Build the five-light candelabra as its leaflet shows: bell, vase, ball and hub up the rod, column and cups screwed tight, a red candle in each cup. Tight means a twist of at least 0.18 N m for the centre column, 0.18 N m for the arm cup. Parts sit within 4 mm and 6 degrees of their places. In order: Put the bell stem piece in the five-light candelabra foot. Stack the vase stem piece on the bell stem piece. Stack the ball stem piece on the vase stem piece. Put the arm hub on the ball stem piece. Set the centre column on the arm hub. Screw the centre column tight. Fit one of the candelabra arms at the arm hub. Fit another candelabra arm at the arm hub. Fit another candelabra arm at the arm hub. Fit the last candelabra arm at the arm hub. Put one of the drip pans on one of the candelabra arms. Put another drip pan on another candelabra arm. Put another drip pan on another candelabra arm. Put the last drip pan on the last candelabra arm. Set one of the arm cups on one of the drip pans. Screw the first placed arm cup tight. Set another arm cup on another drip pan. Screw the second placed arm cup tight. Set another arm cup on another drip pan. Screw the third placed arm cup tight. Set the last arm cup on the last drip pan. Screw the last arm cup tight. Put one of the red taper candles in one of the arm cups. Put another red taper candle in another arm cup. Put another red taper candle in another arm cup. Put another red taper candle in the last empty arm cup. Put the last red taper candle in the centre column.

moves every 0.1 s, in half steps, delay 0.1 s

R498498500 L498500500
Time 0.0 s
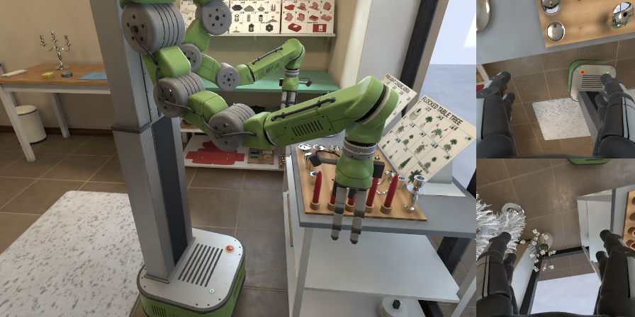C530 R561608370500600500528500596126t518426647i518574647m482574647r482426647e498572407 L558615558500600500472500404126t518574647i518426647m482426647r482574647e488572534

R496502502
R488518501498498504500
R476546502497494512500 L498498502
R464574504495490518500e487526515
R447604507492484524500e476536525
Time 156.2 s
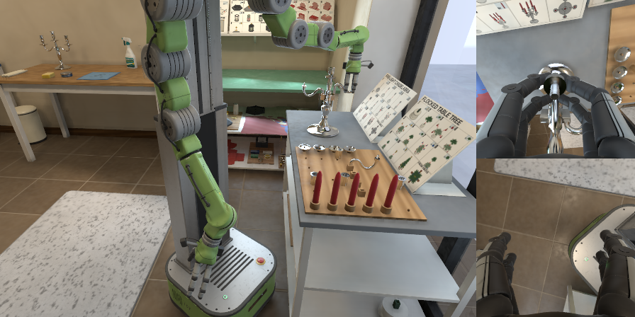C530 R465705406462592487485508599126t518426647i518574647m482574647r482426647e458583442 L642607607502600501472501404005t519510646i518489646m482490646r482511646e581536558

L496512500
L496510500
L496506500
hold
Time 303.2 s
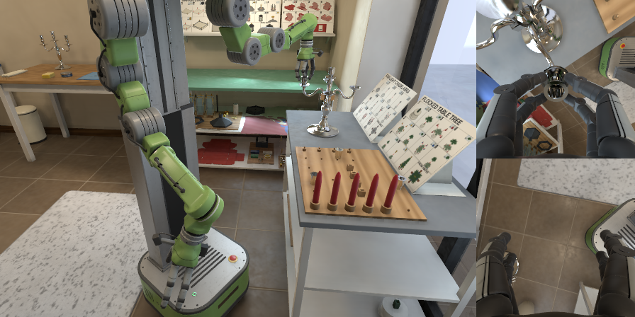C530 R458670374463592487485508599126t518426647i518574647m482574647r482426647e434584435 L586595622504600497441500420025t519520647i518479646m482480647r482520647e534542565

L498498498496388502500e500494500
L498498498496386504500e502498500
L498498500496386504500e502504502
L498498500496386504500t500494500i500505500m500505500r500495500e500500500
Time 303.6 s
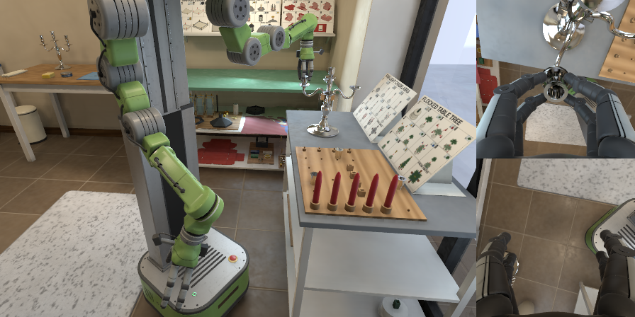C530 R458670374463592487485508599126t518426647i518574647m482574647r482426647e434584436 L587595621504600497518497402025t519520647i518479646m482480647r482520647e534540565

L496498500496386502500e500502500
L498496500498412502500t500494500m500505500r500495500
L496498498498456502500t500494500i500505500m500505500r500495500
Lt500494500i500505500m500505500r500495500
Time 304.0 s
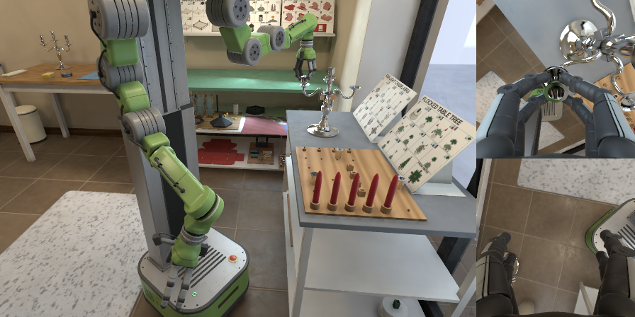C530 R458670374463592487485508599126t518426647i518574647m482574647r482426647e434584436 L587595622503600498577496436014t519514647i518484647m482484647r482516647e534540565

L496498500500498500500t500499500i500505500m500505500r500495500
L498498500t500497499i500502499m500502499r500498499
Lt500493496i500508496m500509496r500491496
L498498500500506498500t500488495i500513494m500514494r500485493
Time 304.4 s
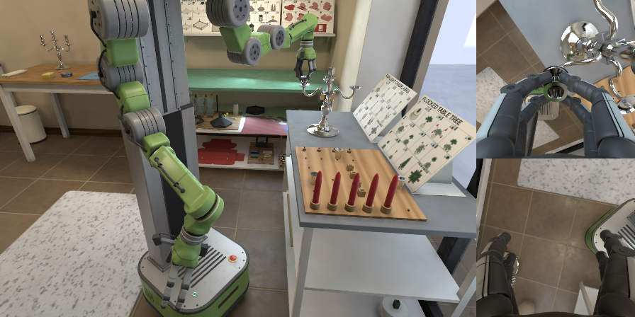C530 R458670374462592487485508599126t518426647i518574647m482574647r482426647e434584436 L587595622503600497578496438010t519512647i518486647m482487647r482514647e534539565

Re500498500 L496498500502542498500m500514494e500516502
L496498500504584496500i500513495
L496498498504608496500t499489495i500515494m500514494r500485494
L496498500504614496500t499489495i500516493m500516493r500484493
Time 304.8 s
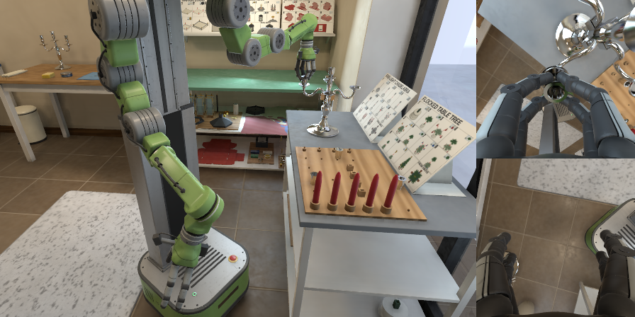C530 R458670374463592487485508599126t518426647i518574647m482574647r482426647e434584436 L587595622504600498548496412004t520509646i518489645m482490645r482510645e534542565

L498496500504614496500t499488494i500517492m500516492r500483492
L496498500504614496500
L496498500504612496500
L496498500504614496500
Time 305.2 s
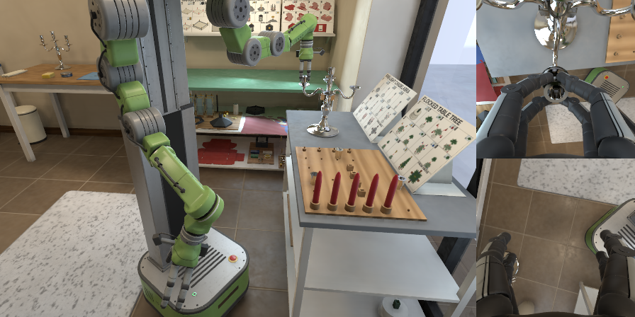C530 R458670374462592487485508599126t518426647i518574647m482574647r482426647e434584435 L586595622504600497468499405003t520508646i518489645m482491645r482510645e534545566

L498496498504614496500
L498496498504612496500
L498496500504614496500
L496496500504614496500
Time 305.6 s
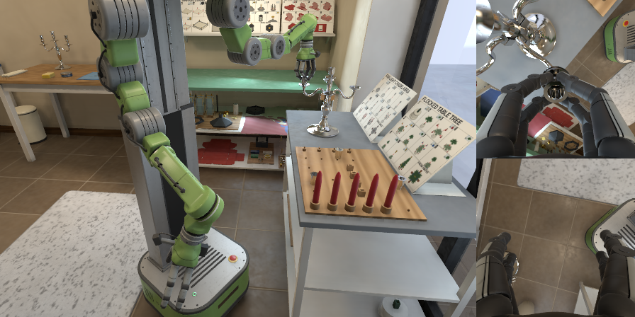C530 R458670374463592487485508599126t518426647i518574647m482574647r482426647e434584435 L587595621504600497409502458003t520508646i518489645m482492645r482510645e535548566

L496496500504614496500
L496498500504610496500
L496498498504596496500
L496496498502580498500
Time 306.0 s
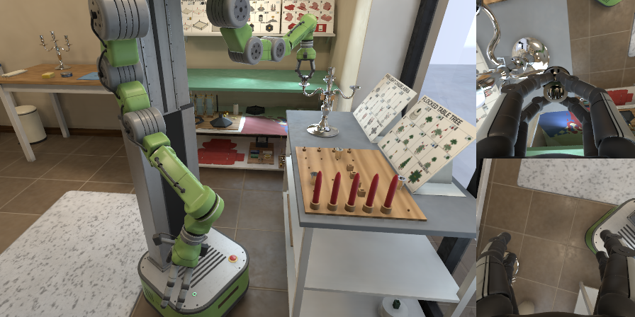C530 R458670374462592487485508599126t518426647i518574647m482574647r482426647e434584435 L587595622504600497407505536003t520508646i518489645m482492645r482509645e535551567

L496498498502572498500t498491496i500514494m500512495r500487494
L496496500502570498500t498493497i500512495m500510496r500489496
L496498500502568498500t498491496i500514494m500512495r500487494
L496498500502568498500t498490495i500517492m500514493r500485493
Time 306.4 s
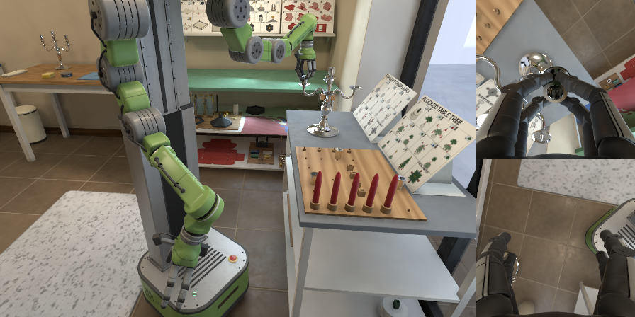C530 R458670374462592487485508599126t518426647i518574647m482574647r482426647e434584435 L587595622503600497437505578003t520507645i518488646m482491645r482510645e536553567

L496498498502568498500i500518492m500515493r500484492
L494498498502566498500
L494496500502552498500m500512494
L494496500502536498500
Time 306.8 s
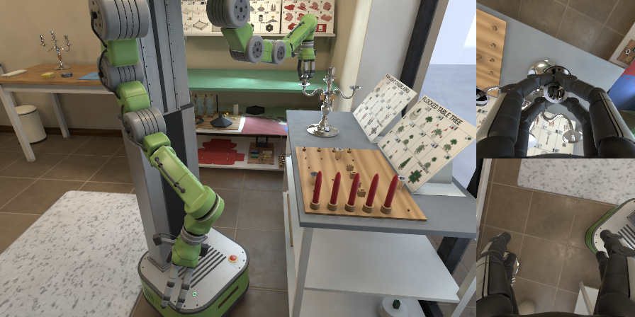C530 R458670374462592487485508599126t518426647i518574647m482574647r482426647e434584435 L587596621503600496479504598000t521505644i518488646m482496643r482508645e536554567

L494496500502526498500
L492496499502524500500
L492496499500524500500t496492497i500519492m500510495r500484493
L494494500500524500500
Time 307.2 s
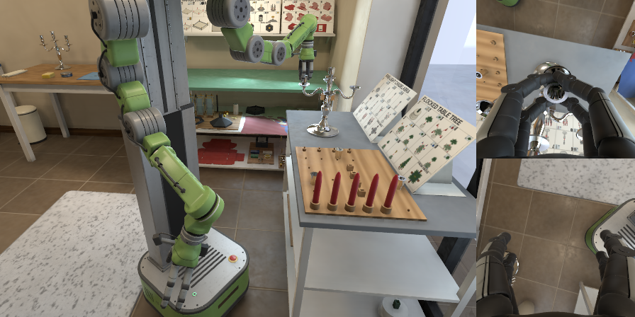C530 R458670374462592487485508599126t518426647i518574647m482574647r482426647e434584435 L587596621503600497497503600000t522503644i518489646m482498643r482508644e536555567

L494494502502516500500
Li500520491m500509495r500483493
L492496499
hold
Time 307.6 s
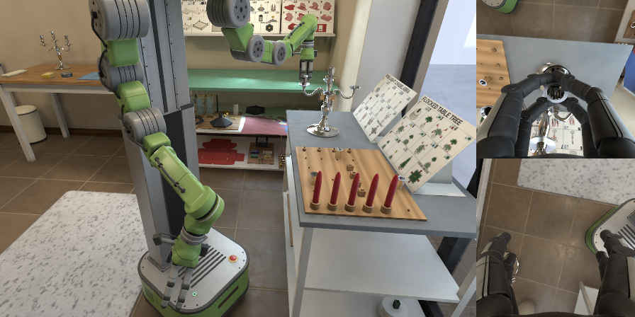C530 R458670374462592487485508599126t518426647i518574647m482574647r482426647e434584435 L587596622503600497506503600000t523502644i518488646m482499643r482508645e537555568

hold
L492496499500502500500
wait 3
L496496500500500500500
hold
hold
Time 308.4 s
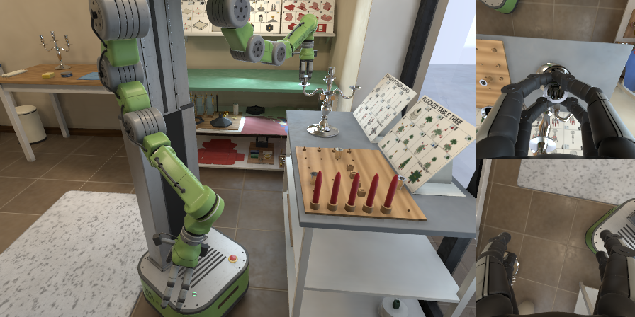C530 R458670374462592487485508599126t518426647i518574647m482574647r482426647e434584435 L587596621503600497506503600000t523501644i518488646m482499643r482508646e537555568

L494498498
L496498500500500500500
hold
Lm500508495r500484492
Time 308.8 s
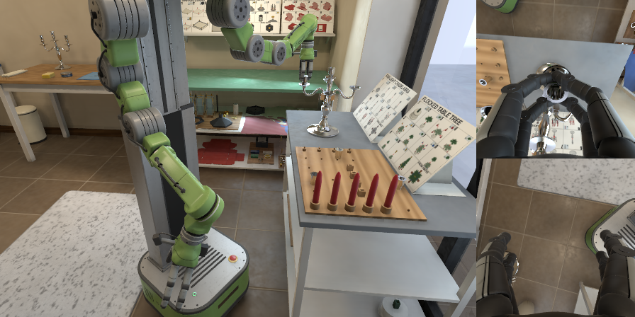C530 R458670374462592487485508599126t518426647i518574647m482574647r482426647e434584435 L587596622503600497505503600000t523502644i518488646m482499643r482508646e537555568

L496498498t496493496m500508494
L496498500m500507494r500485491
Lr500486491
Lm500506495r500487492
Lr500488493
Lm500505496
Lt496497498i500515493m500499498r500494496
Lt496508502i500503498m500486502r500508501
Lt496518503i500492500m500475504r500519503
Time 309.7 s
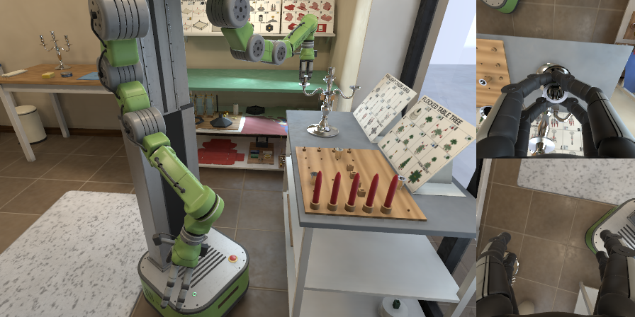C530 R458670374462592487485508599126t518426647i518574647m482574647r482426647e434584435 L587596622502600497505503600000t523501643i518488646m482498642r482508644e537555568

Lt496521504i500490501m500472505r500521504
Lt496521503i500490501m500472506r500516503
Li500495500m500487502r500505500
L498498498t499502500i500498500m500499500r500499500
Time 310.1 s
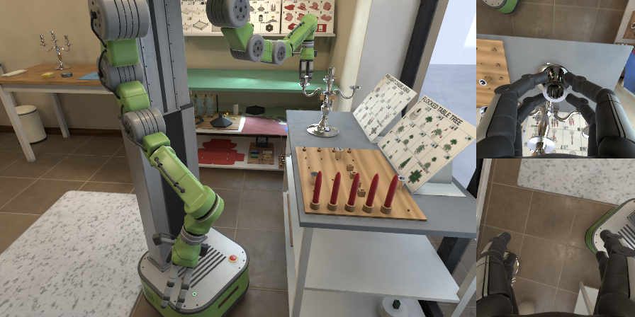C530 R458670374463592487485508599126t518426647i518574647m482574647r482426647e434584435 L587595622503600497505503600026t519521647i518479647m482474646r482527647e537555568

Lt500498500i500501500m500505500
Lt500497500m500505500r500497500
Lm500504500
Lm500503500
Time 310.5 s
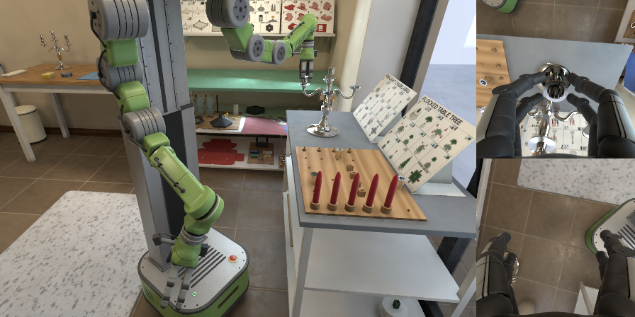C530 R458670374462592487485508599126t518426647i518574647m482574647r482426647e434584435 L587596622503600497506503600030t518523647i518478647m482474647r482526647e537555568

Lr500498500
hold
Lm500501500
hold
Lm500501500
Re502488496 L498496500m500501500r500499500
L496476500500502500500
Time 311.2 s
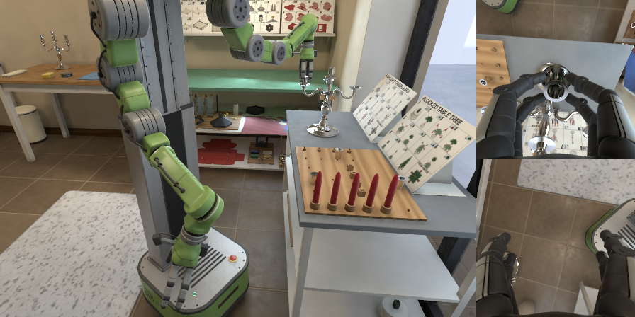C530 R458670374462592487485508599126t518426647i518574647m482574647r482426647e434584435 L587596622503600497506503600029t518522647i518478647m482477647r482523647e537555568

Re502496498 L492450497e498464500
L497432484500490500500
L504422466500476500500
L514432445500466500500
